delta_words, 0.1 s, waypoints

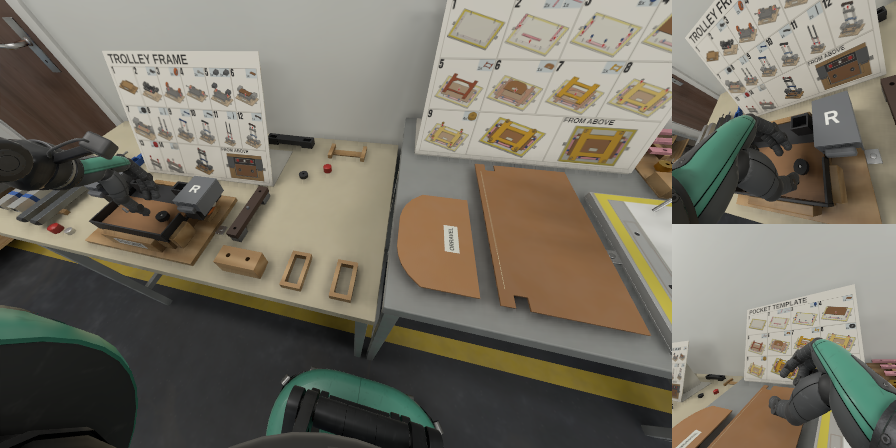R 404 201 197, -75 48 45, 24 -44 86, 17, tips 15 24 124, 15 69 126, 7 43 74, -10 40 66, -21 39 60. L -412 320 316, 0 100 0, 22 -1 -98, 31, tips 15 -24 124, 24 -70 125, 6 -70 125, -10 -40 66, -21 -39 60. Base. Head 14 40. Camera 1188, -5 80 60, 100 6 0

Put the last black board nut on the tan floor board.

R down 1 away 1 tipaway 0 close 1t500500500i500499500m500500500r500500500l501500500 L up 30 tipaway 0 close 1t500500500i500499500m500500500r500500500l500500500 B500500500 E502500
